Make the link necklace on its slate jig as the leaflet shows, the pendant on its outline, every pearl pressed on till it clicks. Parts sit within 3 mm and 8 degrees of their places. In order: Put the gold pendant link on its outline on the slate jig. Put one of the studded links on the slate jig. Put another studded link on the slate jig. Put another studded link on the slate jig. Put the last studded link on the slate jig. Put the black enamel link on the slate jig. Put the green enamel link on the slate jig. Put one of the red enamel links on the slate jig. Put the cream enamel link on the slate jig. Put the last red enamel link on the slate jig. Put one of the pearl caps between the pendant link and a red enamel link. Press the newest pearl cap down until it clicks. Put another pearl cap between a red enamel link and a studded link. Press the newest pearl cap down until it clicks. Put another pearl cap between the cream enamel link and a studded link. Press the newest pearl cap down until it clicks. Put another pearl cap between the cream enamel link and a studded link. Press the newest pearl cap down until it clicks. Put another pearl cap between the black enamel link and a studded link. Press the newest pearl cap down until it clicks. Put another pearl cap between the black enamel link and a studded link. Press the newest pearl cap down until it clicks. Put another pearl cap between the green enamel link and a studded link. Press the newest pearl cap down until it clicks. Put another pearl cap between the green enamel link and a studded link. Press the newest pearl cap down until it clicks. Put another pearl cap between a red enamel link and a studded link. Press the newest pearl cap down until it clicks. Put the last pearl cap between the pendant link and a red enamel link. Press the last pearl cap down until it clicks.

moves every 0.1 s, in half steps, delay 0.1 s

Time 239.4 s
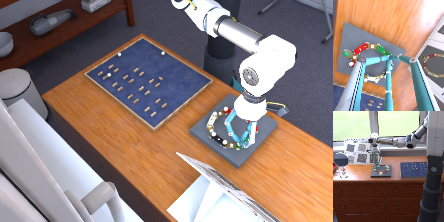C551 R554694372500600500424500435000t500494700i506504700m495503701e519621457

Rt500504498i495497498m507496497
R500500504t500506498i493496497m509495496
R500502504t500506498
R500508504
R502510502m508495497
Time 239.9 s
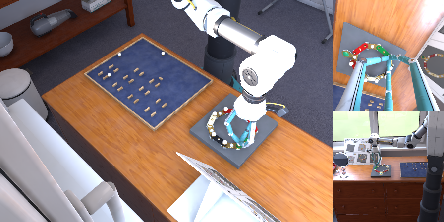C551 R554694372500600500424500435000t500495700i505503700m496503700e519621457

R502512502
R502514502t500508497i490494496m512492495
R502514504
hold
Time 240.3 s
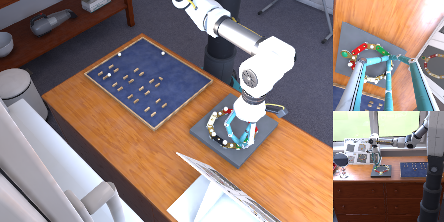C551 R554696372500600500424500435000t500495700i505503700m495503700e520621457

R502512504m512493495
hold
hold
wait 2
R498492506
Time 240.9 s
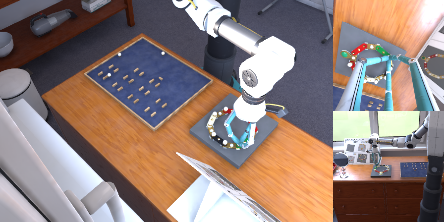C551 R554696372500600500424500435000t500495699i505503700m495503700e520621457

R490476508500498500500t500505498i493496497m509495496
R458470521500492500500t500497499i501500498m500500498
R425470533500486500500t500490500i508504499m492504499
R395480546500480500500t500489500i509505500m490505500e399514536
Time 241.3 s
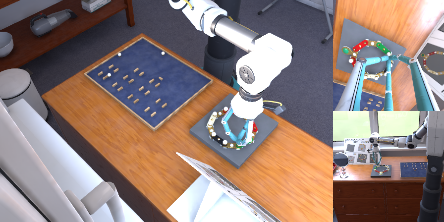C551 R552693373500600500425500434000t500494699i506503699m495503700e517622458

R383490550500478500500e389510542
R381496554500476500500
R381496556502476500500m499501500
R385496562502474500500
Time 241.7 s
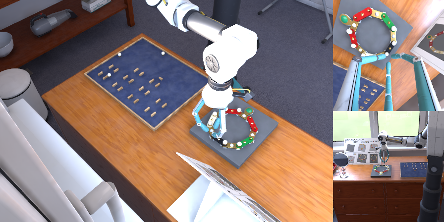C551 R531692382500600499435500424020t500483699i514508699m486508700e499625466

R387496566502474500500
R389498572500474500500
R391496576500474500500
R397496584500474502500
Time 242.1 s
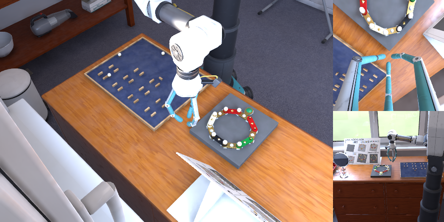C551 R511692393500600500447500415021t500483699i514508699m486508700e480624477

R405496590502474502500
R416498599502474502500
R426496607502472500500
R440496617502472500500
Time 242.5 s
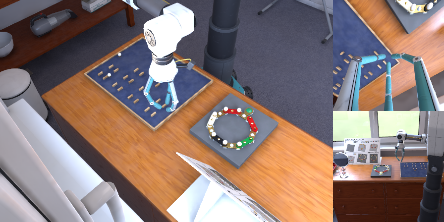C551 R497691406500600500459499409021t500483699i514508699m486508700e464620492

R452496623500472500500
R466498629500474500500
R478498630500474500500
R488498632502474500500
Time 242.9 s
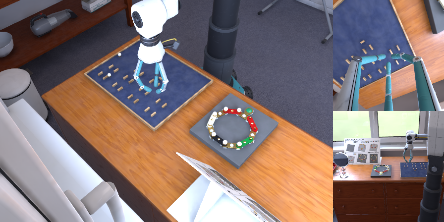C551 R487691429500600499477499403021t500483699i514508699m486508700e452615511

R498498634502474502500
R508498634502474502500
R516498632500474500500
R520498632500474500500e486452600
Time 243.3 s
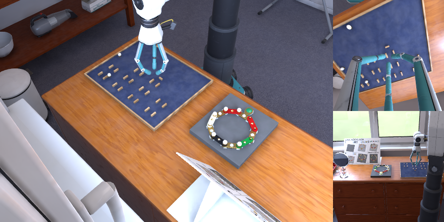C551 R486691451500600499492499400021t500483699i514508699m486508700e447609531

R524498632502474500500
R528500630502476500500e510464606
R532504625502478500500e544492625
R530514612500480500500e562506625
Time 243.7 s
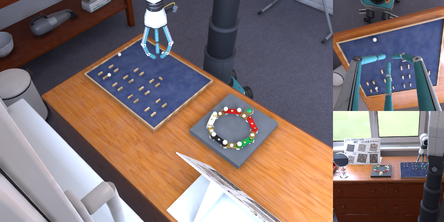C551 R490692473500600500507500400021t500483699i514508699m486508700e445601549

R528526594500482500500e552500599
R519534562500486502500
R511536534
R504526512
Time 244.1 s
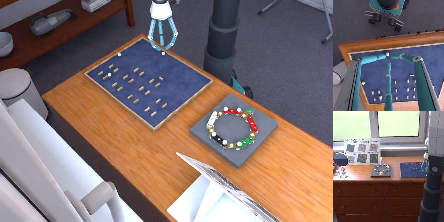C551 R494695488500600500516500401021t500483699i514508699m486508700e454602567

hold
R502504500
hold
hold
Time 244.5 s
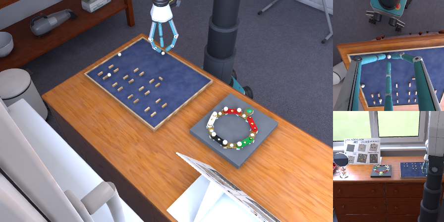C551 R494699489500600500518500402021t500483699i514508699m486508700e455602568

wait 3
R504500496
R506500496
hold
R504498498
hold
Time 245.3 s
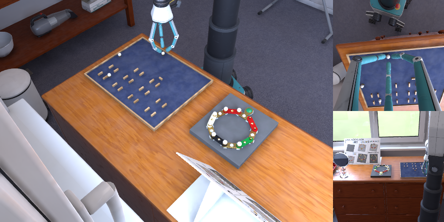C551 R495699489500600500518500402021t500483699i514508699m486508700e455603567

hold
R500506500500488498500
R498516500500478498500
R496520500500478500500
R498520500500488500500
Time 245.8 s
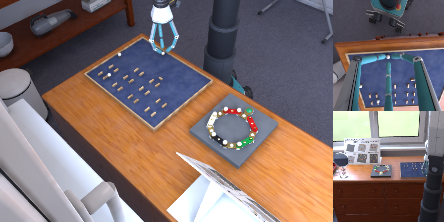C551 R495700489500600500523500403021t500483699i514508699m486508700e454602566

R502516500
R504512500
hold
R502502500
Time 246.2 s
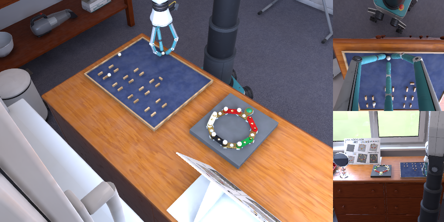C551 R494703489500600500528500404021t500483699i514508699m486508700e453602565

R502500500
Rt500502500i498499500m502499500
Rt500504500i496498500m504497500
Rt500504500m504497500
Rt500504500i496498500m504497500
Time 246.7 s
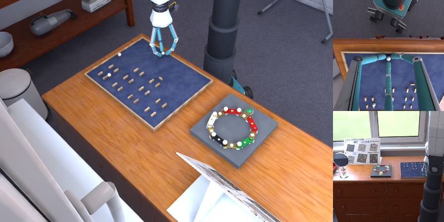C551 R494704489500600500528500404016t500485699i513507699m487507700e453602565

Rt500504500i496498500m505498500
Rt500501500i499500500m502499500
Rt500504498i494496497m507496497
Rt500509496i488493494m512493494
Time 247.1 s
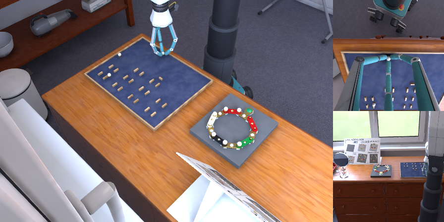C551 R494704489501600500528500404011t500488700i510506700m490506700e453602565

R502496500t500511496i485491494m515492493
R502480498i486492494
R502460492
R495444468
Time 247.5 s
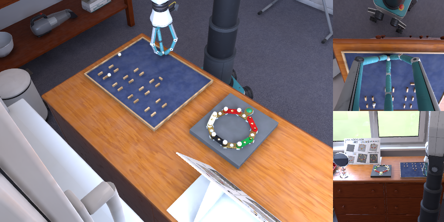C551 R494703489501600500528500404009t500489699i509505699m491505699e453602565

R491436438
R484446404
R482460382
R482476372
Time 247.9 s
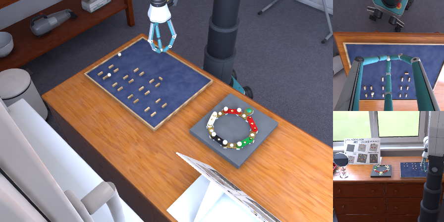C551 R492694480501600499528499404009t500489699i509505699m491505699e449601558

R484484368
R488490366
R490494366
R498496366
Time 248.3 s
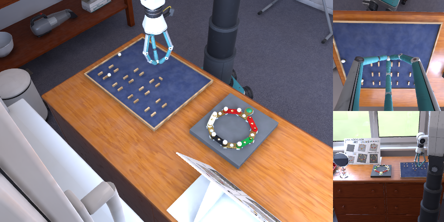C551 R489691458501600500528500404009t500489699i509505699m491505699e446607538

R504496366
R512496368
R522496368
R534496371
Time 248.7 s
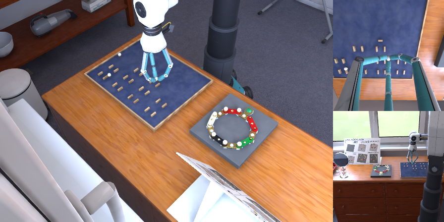C551 R489691435500600500528500404009t500489699i509505699m491505699e447610516

R546496375
R560496383
R572496391i487491494
R586496401
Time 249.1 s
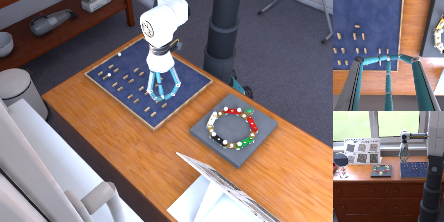C551 R495691416500600501528501404009t500489699i509505699m491505699e455613495

R599496410
R607496420
R613496430
R619494438
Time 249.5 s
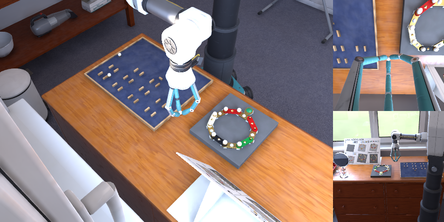C551 R511691397500600501528501404008t500489699i509505699m491505699e470618478

R623494444
R625496450
R625496454
R627496458
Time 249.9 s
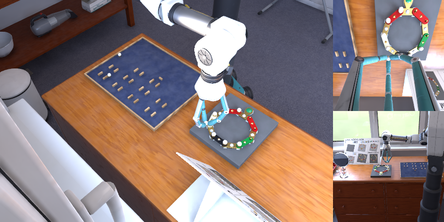C551 R529691387500600501528501404008t500489699i509505699m491505699e488621467

R625496462
R617498466
R602502472
R574508481
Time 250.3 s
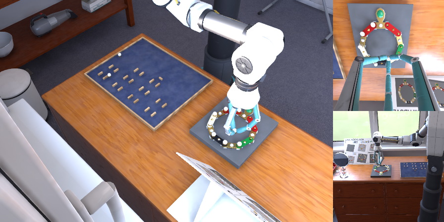C551 R553691379500600501528501404008t500489699i509505699m491505699e507620458

R548516489
R524512498
R510506500
hold
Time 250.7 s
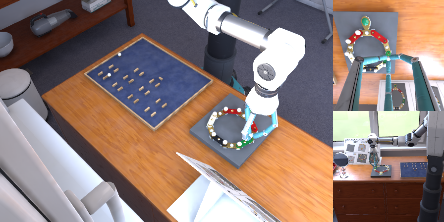C551 R563693375500600500528500404008t500489699i509505699m491505699e516619455

hold
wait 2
R500496504
R498496506
R498496508
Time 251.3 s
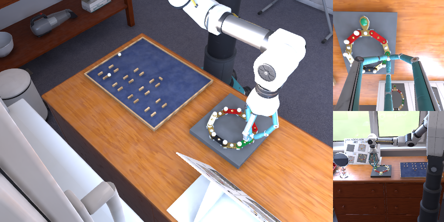C551 R563694375500600500528500404008t500489699i509505699m491505699e516619455

Ri487492495m513492494
hold
hold
R506504506
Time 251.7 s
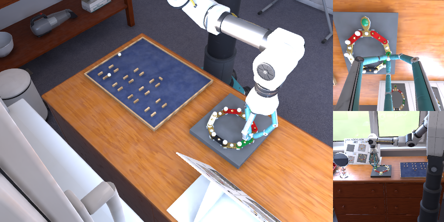C551 R563693376500600500528500404008t500489699i509505699m491504699e516619455

R510510510
R510512510
R506512506
R502510504
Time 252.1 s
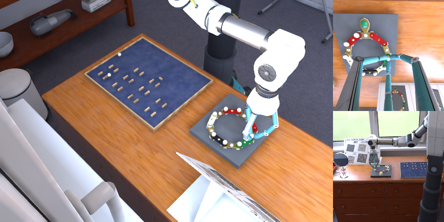C551 R564695377500600500528500404008t500489699i509505699m491504699e516620456

R500510502t500508498i490494496m510494496
R500506502t500503499i497498499m504498499
Rt500499500i501500500m499500500
Rt500499500i501501500m499501500
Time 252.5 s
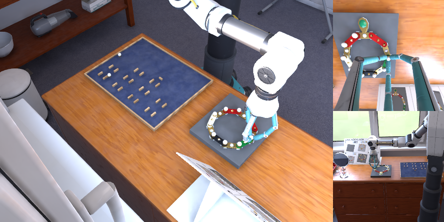C551 R564697377501600500528500404010t500488699i510505699m490505700e517620456

Rt500498500i501501500m499501500
Rt500498500i502501500m498501500
Rt500498500
Ri502501500m497502500
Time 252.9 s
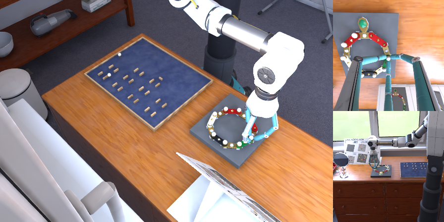C551 R564698377501600500528500404015t500485699i512507699m488506700e517620456

Rt500499500i502501500
Rt500499500m498502500
Rt500499500i501501500
hold
R502494504i499500500m502499500
R502488504m501500500
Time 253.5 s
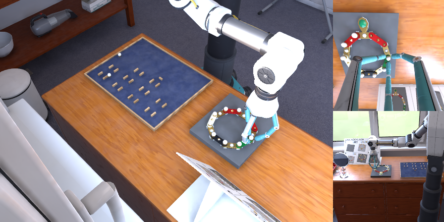C551 R564698377500600500528500404020t500484699i514508699m485508700e517620456

R500480504i500500501m501500500
R500478504t500504499i495497498m506497498
R502482504t500501500i499500500m500499500
R502490504i501500500m499500500
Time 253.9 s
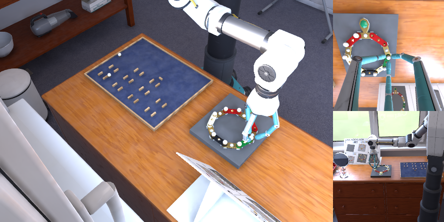C551 R564695377501600500528500404017t500485699i513508699m488507699e516620456

hold
hold
Rt500504500i496498500m504498500
hold
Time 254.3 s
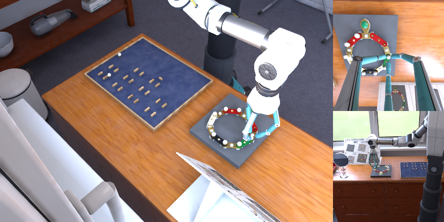C551 R564694377500600500528500404017t500485699i513507699m487507699e516620456

Rt500504500i496498500m504498500
Rt500504500i496498500m504498500
Rt500504500i496498500m504498500
Rt500504500i496498500m504498500
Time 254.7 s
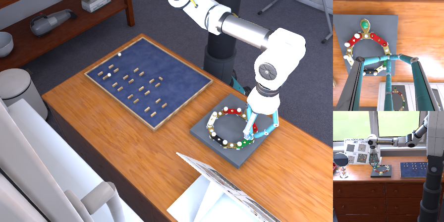C551 R564694377500600500528500404007t500490699i509505699m492505699e516620456

Rt500504500i496498500m504498500
Rt500504500i496498500m504498500
Rt500501500i497498499m503498499
R500500502t500505498i493496497m507496497
R500504502
R500508504
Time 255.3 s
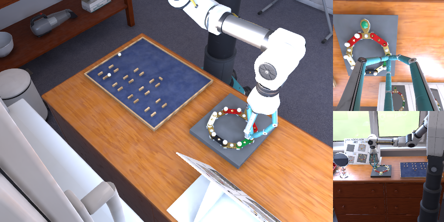C551 R564694377500600500528500404000t500494700i505503700m495503700e516620456

R500510504
R500514504t500508497i490494496m510494496
R500516504
hold
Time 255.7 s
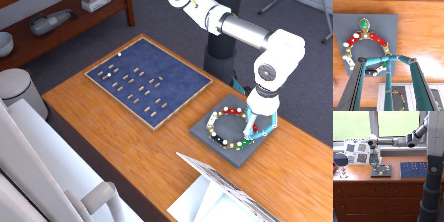C551 R564695377501600500528499404000t500495699i505503700m495503699e517620456

hold
hold
hold
hold
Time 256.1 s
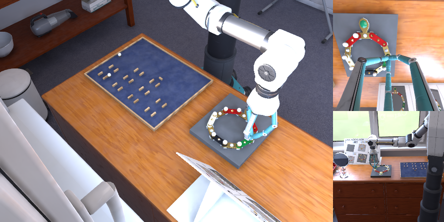C551 R564696377501600499528499404000t500494699i505502699m495502699e517620456

R496492508
R488476512502498500500t500503499i495498498m505497498
R461470531500494500500t500495500i503502499m497502499
R429472551500490500500t500489500i509505500m491505500
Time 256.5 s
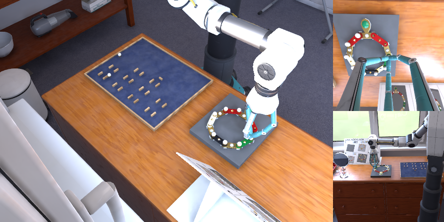C551 R563694378501600500529500404000t500494699i505503700m495503700e516620456

R403484570500488500500t500490500i509505500m491506500
R391490574500486500500
R387496576500484502500
R387496578502484502500m499500500
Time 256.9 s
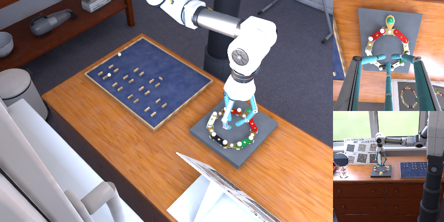C551 R547692388501600499535499407020t500483699i514508699m486509699e499624464

R389496578502484500500
R389496578502484500500
R389498576502482500500
R389498576502482502500
